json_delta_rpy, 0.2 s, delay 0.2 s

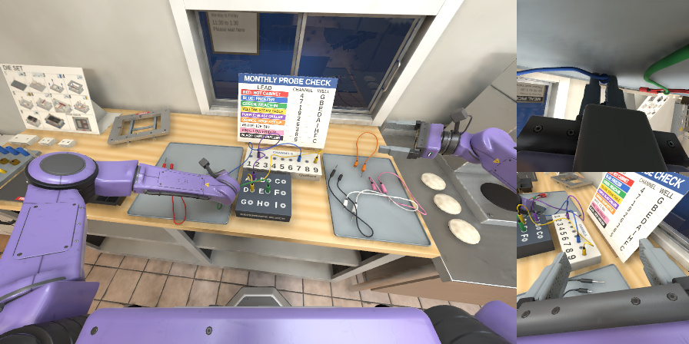R 565 -413 224, 52 81 -28, 85 -46 25, 94. L 561 192 22, 70 43 -57, -53 85 0, 12. Base. Head 0 52. Camera 125 0 596, 62 0 -78, 0 -100 0

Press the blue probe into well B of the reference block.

{"left": {"position": {"x": -0.6, "y": -0.9, "z": 13.8}, "rotation": {"roll": -2.3, "pitch": 0.2, "yaw": 1.5}, "grip": 0.00}}
